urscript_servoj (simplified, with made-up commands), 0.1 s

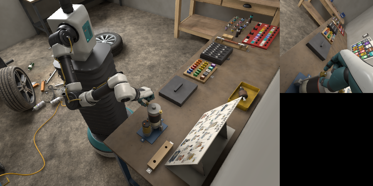R joints 23 41 105 76 -89 -49, 494 -314 201, 20 4 -98, 40 91 12, 9, tips 15 30 124, 15 64 126, 7 43 74, -10 40 66, -21 39 59. Torso joints 441. Base. Camera 684 -927 970, -23 64 -73, 97 24 -10
servoj([0.4079, 0.7224, 1.8261, 1.3226, -1.5447, -0.8584])
rq_move(232)
set_thumb([0.015, 0.030, 0.124])
set_index([0.015, 0.064, 0.126])
set_middle([0.007, 0.043, 0.074])
set_ring([-0.010, 0.040, 0.066])
set_little([-0.021, 0.039, 0.059])
set_torso([0.441])
set_base([0.000, 0.000, 0.0000])

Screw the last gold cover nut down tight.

servoj([0.5144, 0.7033, 1.6537, 1.5071, -1.7282, -1.3648])
set_thumb([0.015, 0.031, 0.124])
set_index([0.015, 0.063, 0.126])
set_ring([-0.010, 0.040, 0.065])
